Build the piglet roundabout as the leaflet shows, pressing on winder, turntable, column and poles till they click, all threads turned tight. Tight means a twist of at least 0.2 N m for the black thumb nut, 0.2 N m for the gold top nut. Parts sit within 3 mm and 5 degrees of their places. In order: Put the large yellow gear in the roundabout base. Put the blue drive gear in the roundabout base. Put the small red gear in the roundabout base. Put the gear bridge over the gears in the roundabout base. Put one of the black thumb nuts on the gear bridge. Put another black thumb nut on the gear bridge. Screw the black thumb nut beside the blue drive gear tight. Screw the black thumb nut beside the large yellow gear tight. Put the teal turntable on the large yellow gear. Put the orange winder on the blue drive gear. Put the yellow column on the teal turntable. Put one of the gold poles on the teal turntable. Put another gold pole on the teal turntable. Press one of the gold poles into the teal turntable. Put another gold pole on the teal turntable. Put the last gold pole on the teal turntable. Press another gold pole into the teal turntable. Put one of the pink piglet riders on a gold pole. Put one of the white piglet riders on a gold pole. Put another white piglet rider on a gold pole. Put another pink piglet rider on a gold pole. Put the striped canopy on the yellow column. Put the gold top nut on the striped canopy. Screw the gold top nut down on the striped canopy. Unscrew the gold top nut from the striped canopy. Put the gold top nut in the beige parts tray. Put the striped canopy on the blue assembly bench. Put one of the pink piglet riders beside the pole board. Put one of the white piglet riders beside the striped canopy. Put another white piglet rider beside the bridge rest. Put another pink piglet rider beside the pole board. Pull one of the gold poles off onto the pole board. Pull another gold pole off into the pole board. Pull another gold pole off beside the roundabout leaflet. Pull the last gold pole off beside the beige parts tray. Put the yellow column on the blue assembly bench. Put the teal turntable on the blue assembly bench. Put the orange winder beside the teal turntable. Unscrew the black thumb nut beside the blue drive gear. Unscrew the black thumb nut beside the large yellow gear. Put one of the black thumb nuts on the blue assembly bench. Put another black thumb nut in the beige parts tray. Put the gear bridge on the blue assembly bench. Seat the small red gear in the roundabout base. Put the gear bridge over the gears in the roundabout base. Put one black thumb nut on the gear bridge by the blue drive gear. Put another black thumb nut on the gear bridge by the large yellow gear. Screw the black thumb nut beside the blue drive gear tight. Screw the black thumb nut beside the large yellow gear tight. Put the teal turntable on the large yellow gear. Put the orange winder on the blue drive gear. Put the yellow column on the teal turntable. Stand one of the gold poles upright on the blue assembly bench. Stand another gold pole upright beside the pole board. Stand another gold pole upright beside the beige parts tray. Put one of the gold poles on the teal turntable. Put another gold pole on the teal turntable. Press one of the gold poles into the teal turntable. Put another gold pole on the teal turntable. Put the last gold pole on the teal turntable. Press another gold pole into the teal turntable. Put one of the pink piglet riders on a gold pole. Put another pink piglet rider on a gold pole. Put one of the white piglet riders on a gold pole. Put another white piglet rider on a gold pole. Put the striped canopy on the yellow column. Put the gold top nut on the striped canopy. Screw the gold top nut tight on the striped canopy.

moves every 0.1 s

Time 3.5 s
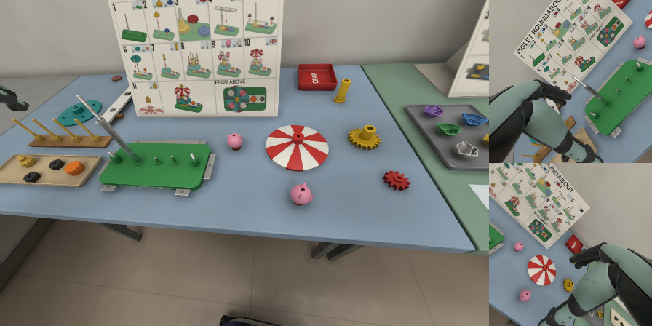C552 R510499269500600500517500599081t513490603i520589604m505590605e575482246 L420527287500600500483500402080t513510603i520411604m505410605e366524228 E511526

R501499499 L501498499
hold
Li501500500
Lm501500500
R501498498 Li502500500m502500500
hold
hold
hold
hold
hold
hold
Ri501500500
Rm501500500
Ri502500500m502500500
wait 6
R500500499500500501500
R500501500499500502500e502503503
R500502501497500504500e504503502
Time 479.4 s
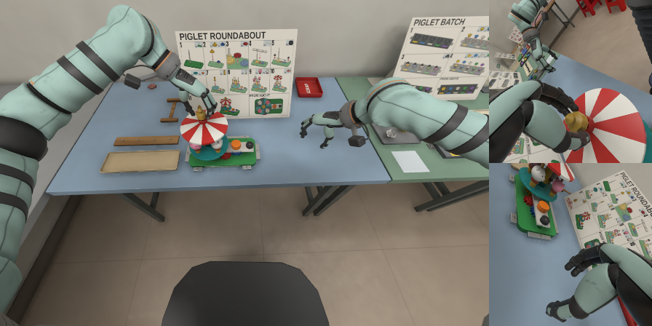C557 R551599334500600500430500571051t513508605i520571605m505571606e621556268 L470582343499600500403499523030t513482604i520440605m505439605e404554295 E501546

L501498499500519500500
L500498498500505501500
L499499498
hold
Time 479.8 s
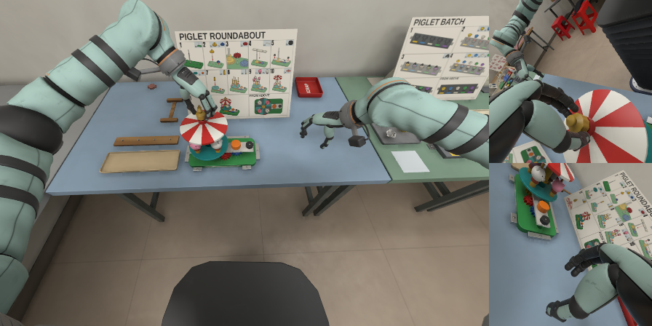C557 R551599334500600500430500571051t513508605i520571605m505571606e621556268 L470582343499600500408499540030t513482604i520440605m505439605e408553297 E501546

Lt500496500i500503500m500505500
hold
Lt500496500m500505500
Lt500496500i500503500m500503500
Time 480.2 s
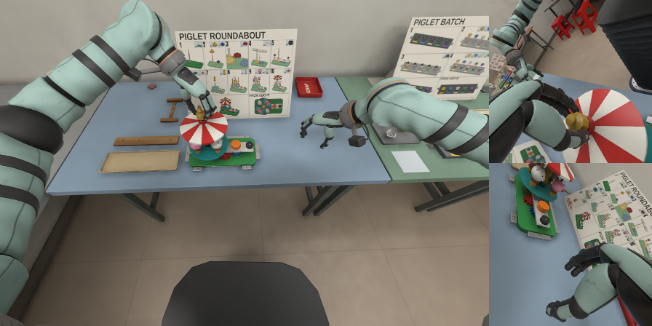C557 R551599334500600500430500571051t513508605i520571605m505571606e621556268 L470582343499600500408499540023t513479604i520442605m505444605e408553297 E501546

L500499498500487499500t500502500i500503501
L500499498500465500500t500502500m500501500
L499499499500451500500t501495499i499500500m500502499
L499498499501447499500t501488498i499502499m500504499
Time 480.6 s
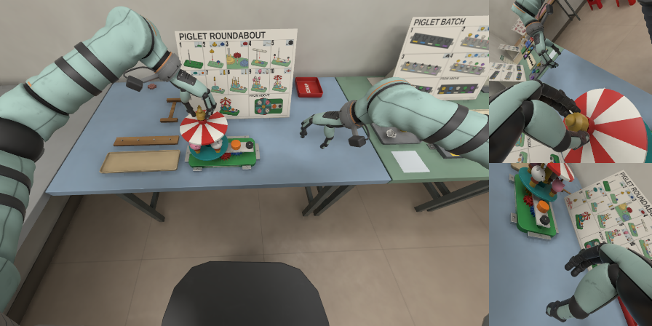C557 R551599334500600500430500571051t513508605i520571605m505571606e621556268 L470582343498600499400498496023t513480604i520444606m505444606e399553292 E501546

L499498499501446499500t501485496i499504498m500507497
L500498498500446499500t501487497e486486490
L500498498500446499500t502487497i499507498m500508497
L501498499501445500500
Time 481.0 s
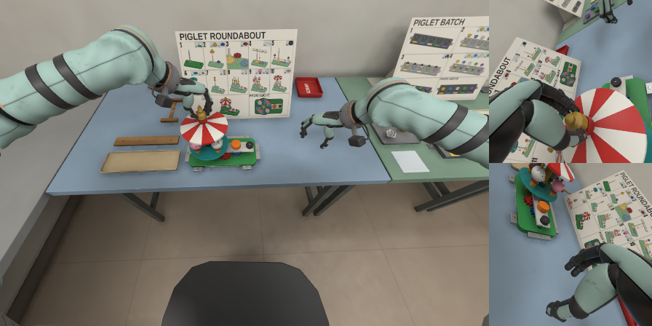C557 R551599334500600500430500571051t513508605i520571605m505571606e621556268 L470582343500600498435499424020t511477604i520444605m506445605e392547287 E501546

L501498499501445500500t503488497
L501497498501446500500
L501498499501446500500
L501498499501445500500
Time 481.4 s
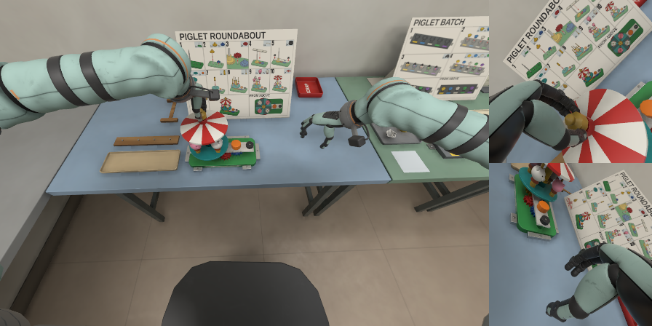C557 R551599334500600500430501571051t513508605i520571605m505571606e621556268 L470582343501600499512499401020t511477604i519444605m506445605e401538294 E501546

L501497499501458501500
L501497499501480502500
hold
hold
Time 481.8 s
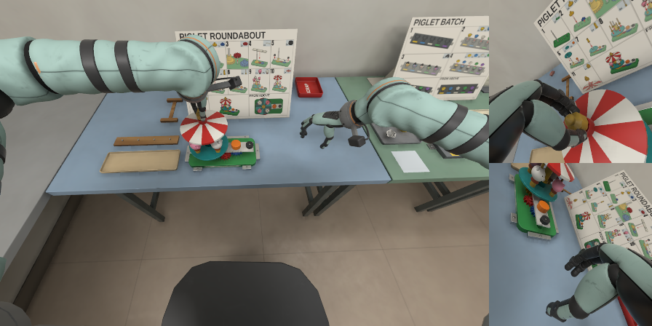C557 R550599334500600500430500571051t513508605i520571605m505571606e621556268 L470582343500600500549500413020t511477604i519445605m506445605e410531298 E501546

L500497499500500500500
L500497499500502500500t502493499i500503500m499504499
L500498499500504500500t499500500i500501500m500501500
L500498499500516500500t500501500i500499500m500499500
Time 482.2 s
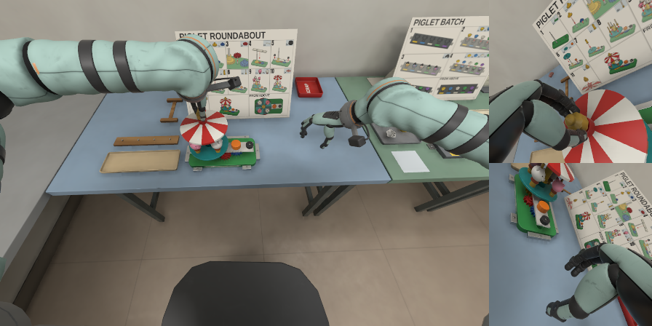C557 R551599334500600500430500571051t513508605i520571605m505571606e621556268 L470582343500600500546500411021t511478604i520444605m505445606e409532297 E501546

L500498499500536500500t500501500i500498500m501498500
L500499498500549500500t500502500i500497500m500498500
L499499498500553499500t500503500i500497500m500498500
L499499499500553499500t500504499m500497499
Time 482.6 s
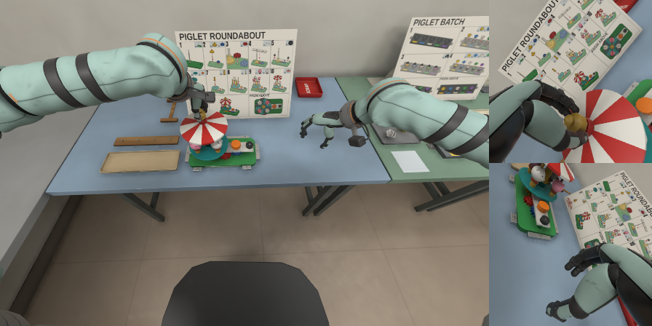C557 R551599334500600500430500571051t513508605i520571605m505571606e621556268 L470582343500600499482499402026t511480605i520441605m506442606e396542291 E501546

L499499499500553499500t500502500
L499499500500553499500t501501500m500498500
L500499500500553499500i500499500
L500499499500553499500e513520509
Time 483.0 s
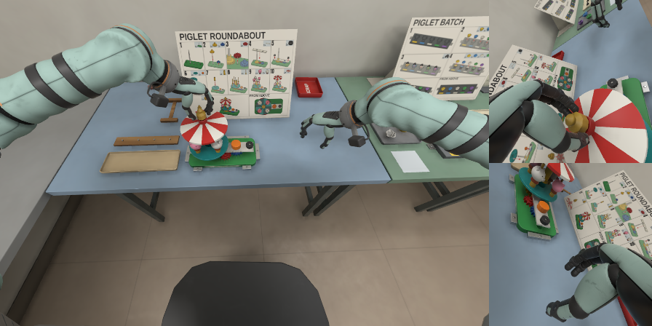C557 R551599334500600500430500571051t513508605i520571605m505571606e621556268 L470582343499600500416499445030t511483604i520440605m506439605e392549288 E501546

L500498499499553499500t501500500
L500499499499554500500
L501499498500554500500
L501498498500541500500
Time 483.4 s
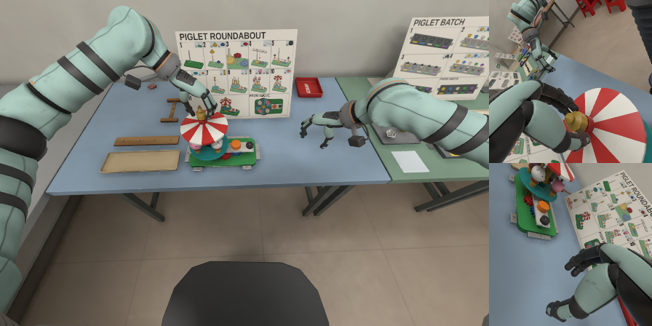C557 R551599334500600500430500571051t513508605i520571605m505571606e621556268 L470582343500600500403500523031t512483604i520439605m506439606e404554295 E501546

L501498498500519500500
L500498498
hold
hold
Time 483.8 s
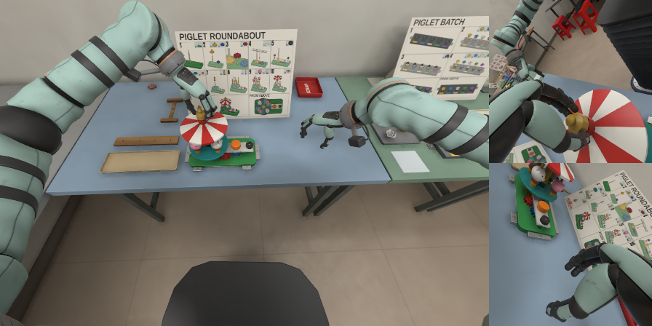C557 R551599334500600500430500571051t513508605i520571605m505571606e621556268 L470582343500600500408500539031t512483604i520439605m506439606e407553297 E501546

L500498499t500495500i500505500m500506499
L501498499499500501500
L500498499i500505500m500506500
L500498499500497500500t500499500i501500500m499500500
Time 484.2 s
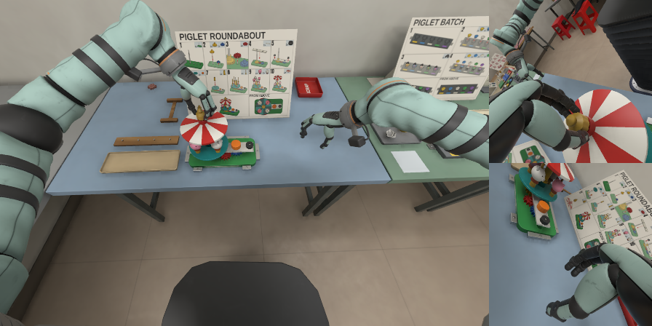C557 R551599334500600500430500571051t513508605i520571605m505571606e621556268 L470582343499600499408499539023t512480605i520444605m506444605e408552298 E501546

L500498499500477500500t501495499i500501499m500501499
L499499499500456500500t501490498i500503499m500503498
L499499498501448500500t501488497i499504499m500504498
L499498498501446499500t502488497i499505499m500504499
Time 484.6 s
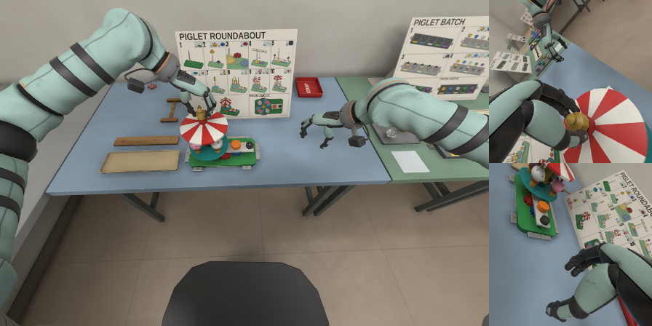C557 R551599334500600500430500571051t513508605i520571605m505571606e621556268 L470582343498600499401498486021t511478604i520444605m505445604e397552291 E501546

L500498498501446499500
L501498498501446499500t503488497i499507498m500506498
L501498498501446499500
L501498499500446499500
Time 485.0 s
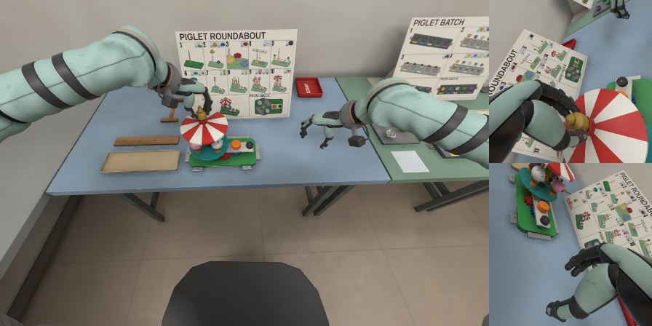C557 R551599334500600500430500571051t513508605i520571605m505571606e621556268 L470582343500600499443499418020t511477604i520445605m506445604e392544288 E501546

L501498499500446500500
L501498498501445500500
L502498498501445500500
L502497499501450501500
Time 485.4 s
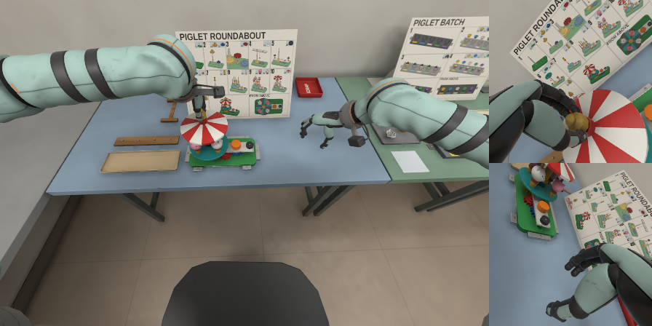C557 R551599334500600500430501571051t513508605i520571605m505571606e621556268 L470582343502600499522499403019t511477604i520445605m505445604e403535295 E501546

L501497499501469501500
L501497499501489501500
Lt505488497
hold
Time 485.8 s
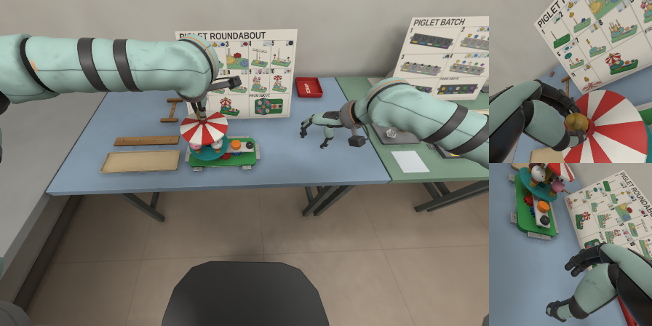C557 R551599334500600500430500571051t513508605i520571605m505571606e621556268 L470582343501600500548500412019t510477604i520445605m505445604e410530297 E501546

Lt504491498i499505499m500505499
L501498499500503500500t501497500i500502500m500502500
L501498499500509500500t499500500i500499500m500499500
L501498499499526500500t500501500i500499500m500499500
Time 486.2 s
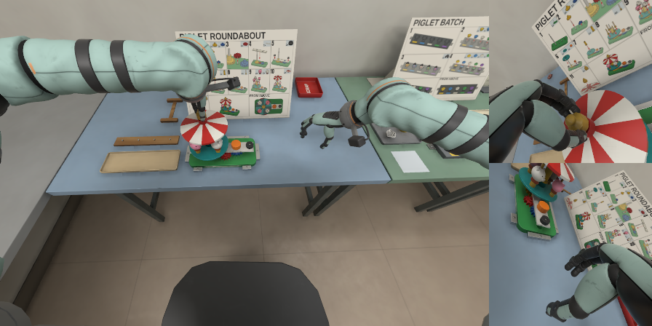C557 R551599334500600500430500571051t513508605i520571605m505571606e621556268 L470582343501600500543500410021t510478604i520444605m505444605e408531297 E501546

L501499499499544500500t500502500i500498500m500498500
L499499499500552500500t500503500i500498500m500498500
L498499499501553500500t500503500i500498500m500498499
L499498499500553499500
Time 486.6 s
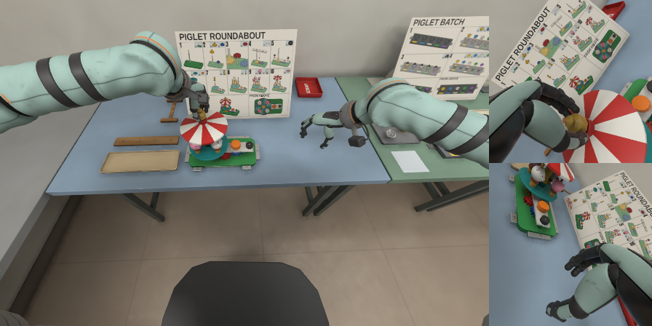C557 R551599334500600500430500571051t513508605i520571605m505571606e621556268 L470582343500600499471499404026t510481604i520442605m505441605e395542290 E501546

L499498499500553499500t501501500i500498500m500498500
L499499500500553499500e498522498
L499499500500553499500t502501500i500498500
L500499499499553499500
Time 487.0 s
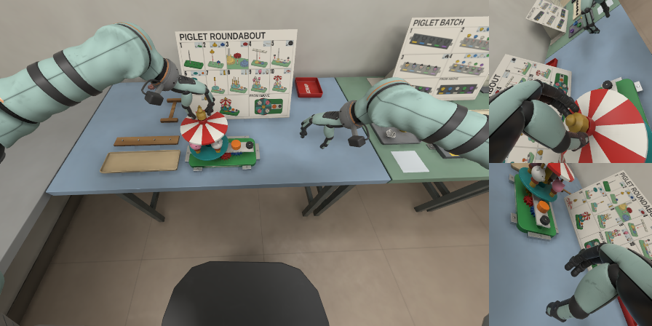C557 R551599334500600500430500571051t513508605i520571605m505571606e621556268 L470582343499600499411499455029t511482604i520440605m505440605e393550289 E501546

L500499499499553499500
L501499499500553500500
L501498498500550500500
L501498498500531500500
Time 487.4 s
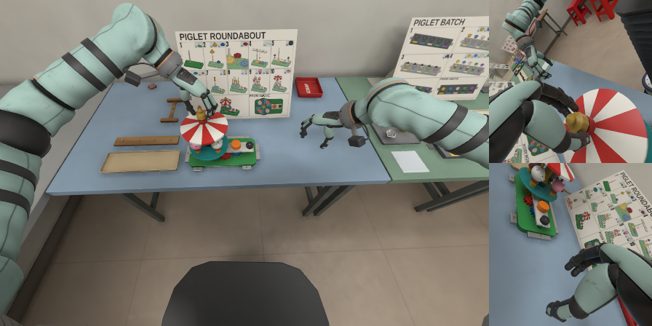C557 R551599334500600500430500571051t513508605i520571605m505571606e621556268 L470582343500600500405500531030t512483604i520439605m505440605e405552296 E501546

L500498499500511500500
L499498498
hold
hold
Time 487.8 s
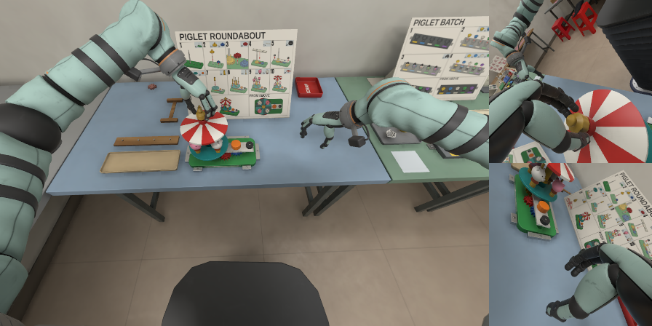C557 R551599334500600500430500571051t513508605i520571605m505571606e621556268 L470582343500600500409500541030t512483604i520439605m505440605e408552298 E501546

hold
Lt500495500i500504500m500504500
L500499499
L500499499i500504500m500505500
L500499499500496501500t501500500i499500500m500499500
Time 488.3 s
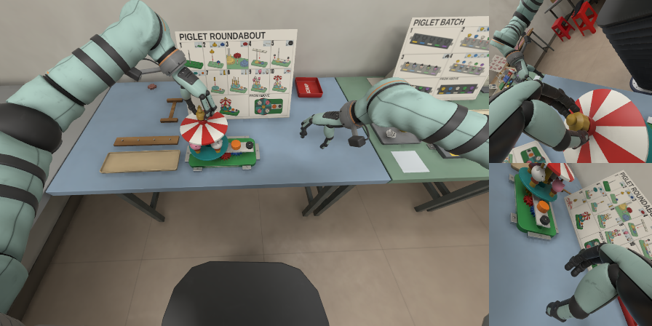C557 R551599334500600500430500571051t513508605i520571605m505571606e621556268 L470582343500600500409500540024t512480604i520443605m505443605e408552298 E501546

L500499499500480501500t501496499i499501500m500501500
L500499498500463500500t501491498i499503499m500502499
L499498498501455500500t501487497i500505499m500505498
L499497498501453499500t502487497
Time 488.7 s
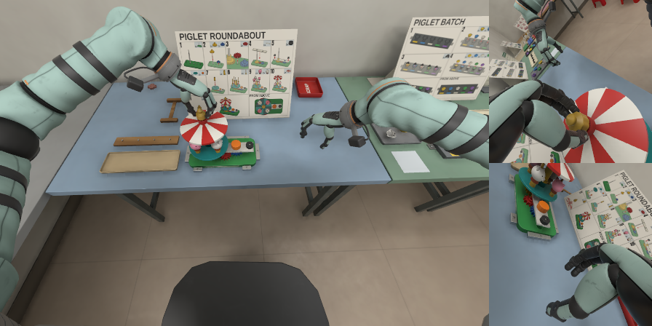C557 R551599334500600500430500571051t513508605i520571605m505571606e621556268 L470582343498600499400498494021t511478604i520444605m505445604e399552292 E501546

L500498498501453499500t503487497i500506499m500504499
L501498498500454499500m500505499
L502497499500454499500
L502498499500453500500t505487497i499506498
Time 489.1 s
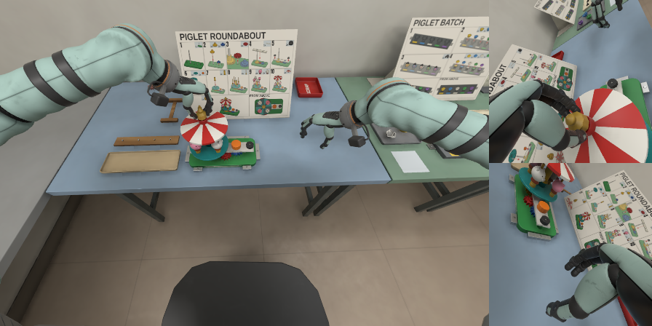C557 R551599334500600500430500571051t513508605i520571605m505571606e621556268 L470582343500600499428499431019t510478604i520445605m506446604e392546288 E501546

L501498498501453500500e509488507
L502498498501453500500
L502498499501453500500
L502498499501453500500
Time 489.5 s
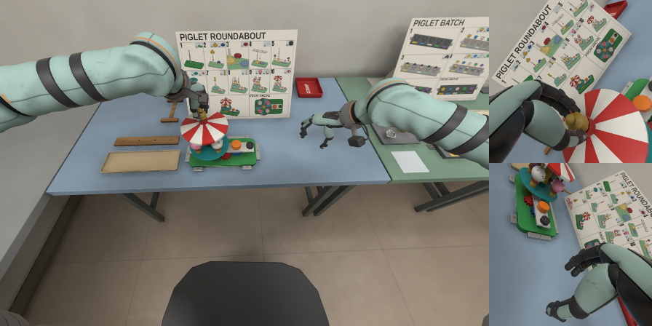C557 R551599334500600500430501571051t513508605i520571605m505571606e621556268 L470582343501600499491499400019t510477604i520445605m506446605e398539292 E501546

L502498499500453500500
L502497499500456501500
L502497499501473501500t507487496
L502497500501491501500
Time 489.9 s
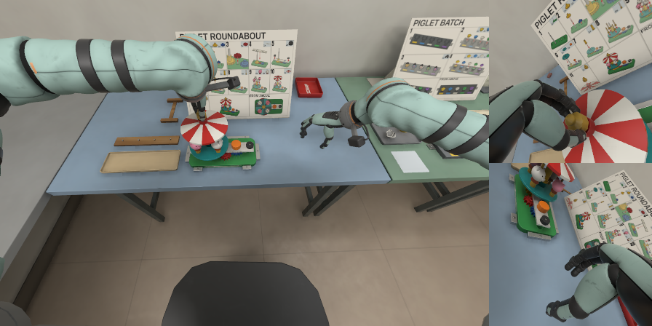C557 R551599334500600500430500571051t513508605i520571605m505571606e621556268 L470582343501600500547499412019t510477604i520445605m506445605e409531297 E501546

hold
hold
L502498500500502500500t505490498i499505499m500504499
L502498500500509500500t501497500i500502500m500501500
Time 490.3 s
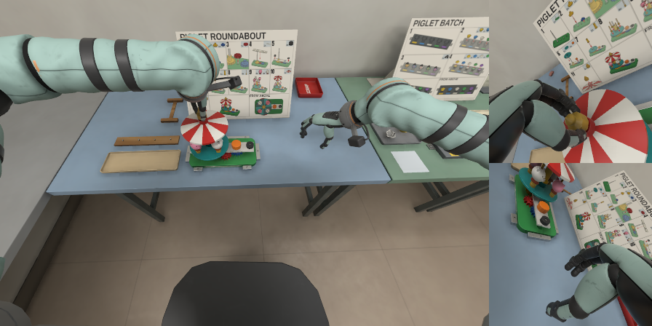C557 R551599334500600500430500571051t513508605i520571605m505571606e621556268 L470582343501600500547499412019t511477604i520445605m505446605e410531298 E501546

L502498500500526500500t500501500i500499500m500499500
L502498499500544500500t500501500i500499500m500499500
L500498499500552500500t500502500i500497500m500499500
L499499499500553500500t500502500i500497500m500499500
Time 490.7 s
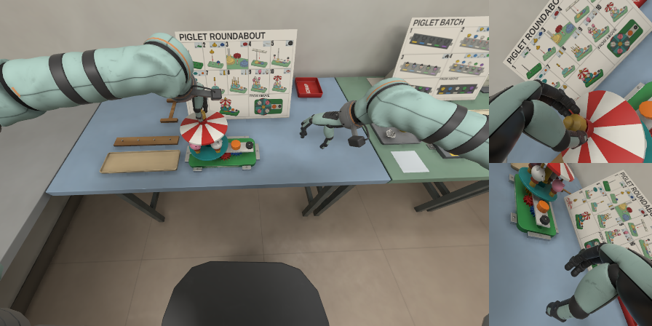C557 R551599334500600500430500571051t513508605i520571605m505571606e621556268 L470582343500600498492498400024t511480604i520443605m505443605e398540292 E501546

L498499499500553499500t499503500i500497500m500497500
L498498499500553499500i500499500m500497499
L499498500500553499500t500501500i500499500
L500499500500553499500t501501500i500499500m500498500
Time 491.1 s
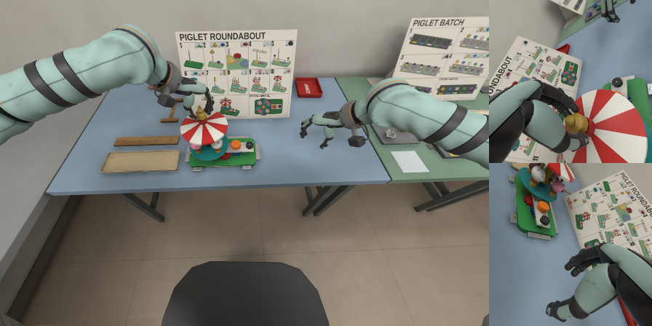C557 R551599334500600500430500571051t513508605i520571605m505571606e621556268 L470582343499600499422498437029t510482604i520441605m505440605e392547288 E501546

L500499500500553499500t502500500
L500499499500553499500i500499500
L500498499499553499500
L500498499499550500500
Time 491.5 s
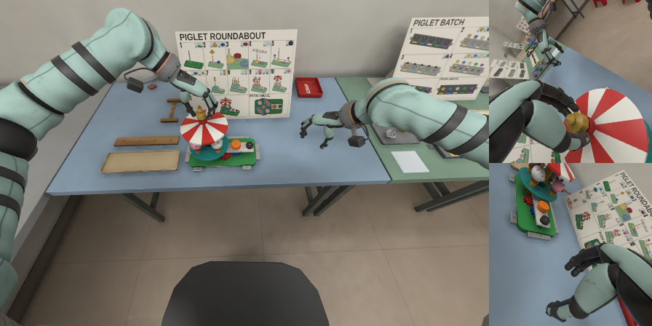C557 R551599334500600500430500571051t513508605i520571605m505571606e621556268 L470582343500600500401500513030t512482604i520440605m505439605e402552294 E501546

L501498498500531500500i500499500
L501498498500511500500
hold
hold
